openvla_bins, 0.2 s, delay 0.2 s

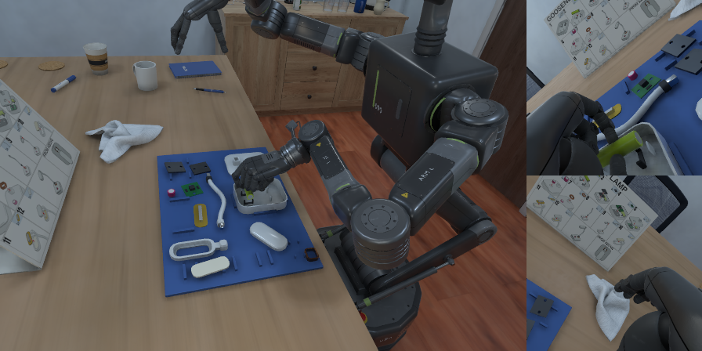R -156 -319 867, -8 78 62, -96 10 -26, 96, tips 15 -12 123, 21 106 124, 4 106 125, -13 107 122, -28 104 102. L -43 39 891, -38 77 51, 89 15 43, 5, tips 18 -32 107, 20 -58 109, 6 -45 63, -10 -42 56, -22 -42 51. Base. Camera 626, 8 -78 -62

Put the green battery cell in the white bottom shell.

128 128 128 128 128 128 255 128 128 128 128 128 128 128 128 128 128 128 128 128 128 128 127 132 129 142 121 127 0 128 128 128 128 128 128 128 128 128 128 128 128 128 128 128 128 128 128
